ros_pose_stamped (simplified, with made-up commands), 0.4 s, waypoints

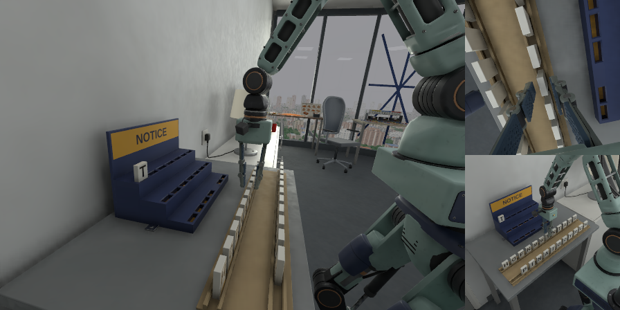R 446 -36 69, -1 0 -100, 100 -2 -1, 30. Base. Camera 392 544 312, 18 -94 -28, -98 -21 6
pose: {position: {x: 0.4460, y: -0.0365, z: 0.0689}, orientation: {x: -0.715, y: -0.699, z: 0.003, w: 0.006}}
gripper: {position: 0.0300}
base: {forward: 0.0000, left: 0.0000, turn_left: 0.000}

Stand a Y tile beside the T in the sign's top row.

pose: {position: {x: 0.4460, y: -0.0362, z: 0.0505}, orientation: {x: -0.715, y: -0.699, z: 0.002, w: 0.005}}
base: {forward: -0.0001, left: 0.0001, turn_left: 0.000}
